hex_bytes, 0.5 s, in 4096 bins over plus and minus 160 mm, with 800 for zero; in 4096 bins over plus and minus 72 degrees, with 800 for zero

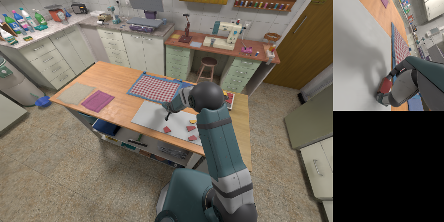R 15 748 567, 22 95 22, -64 -3 77, 24, tips 15 19 124, 16 73 125, 7 43 69. Base. Head 19 53. Camera 772, 0 80 60, 100 0 0

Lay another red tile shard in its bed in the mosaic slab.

7BC80672A7CB78076CE69800800800800800800800800800800800800800800
